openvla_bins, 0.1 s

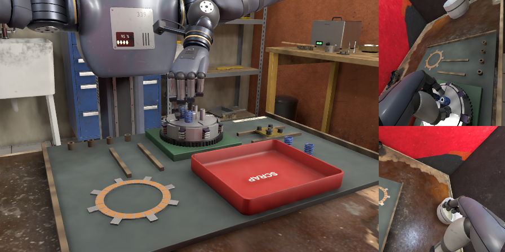R -341 -190 470, -2 95 31, 1 31 -95, 96, tips 15 -12 123, 21 106 124, 4 106 125, -13 107 122, -28 104 102. L -18 -36 700, -2 95 31, 31 -29 90, 15, tips 15 -25 124, 15 -68 126, 6 -43 74, -10 -40 66, -21 -39 59. Camera 268, 2 -95 -31

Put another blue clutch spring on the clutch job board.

128 128 128 128 128 128 255 128 128 128 128 128 128 128 128 128 128 128 128 128 128 128 128 128 128 128 128 128 41 128 128 128 128 128 128 128 128 128 128 128 128 128 128 128
